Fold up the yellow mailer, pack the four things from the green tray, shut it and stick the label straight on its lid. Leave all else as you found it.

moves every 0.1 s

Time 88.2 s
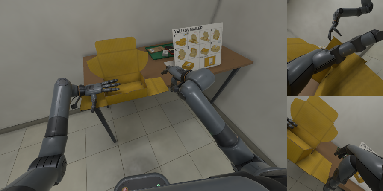C548 R533601368486592537468461586096t517490623i529603624m506604625r482604621e591611265 L443629365547582532418554483096t623500532i533359600m506345599r478351591e418612263 E493549

L499515500i501496495r501508510
Li501496494r501511512
Li501496494r501510511
Lr501508507
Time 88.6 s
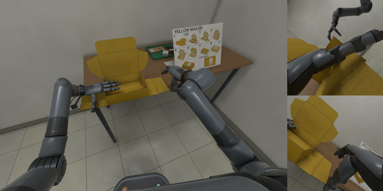C548 R533601368486592537468461586096t517490623i529603624m506604625r482604621e591611265 L443629365547582533417554483096t623500532i534355594m506345599r479361603e418612263 E493549

Li501496494r500501501
Li501496494r499494493
Li501496494r499489488
L500514500503500501500i501496494r499489487
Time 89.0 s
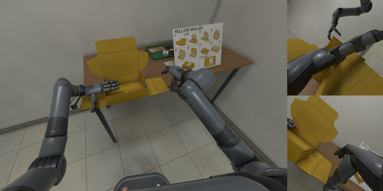C548 R533601368486592537468461586096t517490623i529603624m506604625r482604621e591611265 L443629365547582533417554484096t623500532i534350587m506345599r478355595e418612263 E493549

L500514501504500501500i500499499r499491488
L500514501504500501500i500503505r499495494
L500514500504500501500i499507510r500502502
Li499509513r501510513
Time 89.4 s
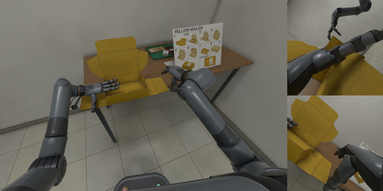C548 R533601368486592537468461586096t517490623i529603624m506604625r482604621e591611265 L443629365547581535417554485096t623500532i534353590m506345599r478351591e418612263 E493549

Li499510513r501510513
Li499511512r500504505
Li499508509r499495494
Li500504503r499495494
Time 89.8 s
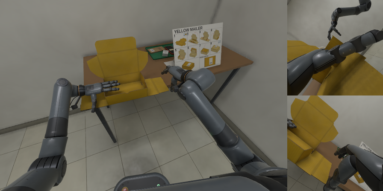C548 R533601368486592537468461586096t517490623i529603624m506604625r482604621e591611265 L443629365546581536417554485096t623500532i533362602m506345599r478356598e418612263 E493549

Li500499498r499495494
Li501496494r500496494
Li501492491r500496494
Re494504499 Li501492490r500496494
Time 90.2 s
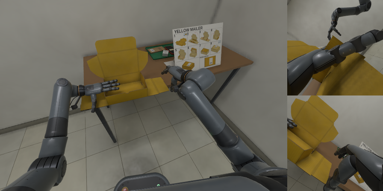C548 R533601368486592537468461586096t517490623i529603624m506604625r482604621e591611265 L443629365546581536417554485096t623500532i534355593m506345599r478352593e418612263 E493549

Re484510498 Li501496495r500496494
Re476514497 Li500500501r500496494
Re473514497 Li499504506r500498496
Re478511498 Li499505507r500500499
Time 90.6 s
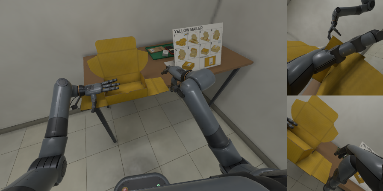C548 R533601368486592536468461586096t517490623i529603624m506604625r482604621e582616264 L443629365547581535417554485096t623500532i534353591m506345599r477349588e418612263 E493549

Li499509512r500502503
Li499509511r500501502
Li499510511
Li499505505
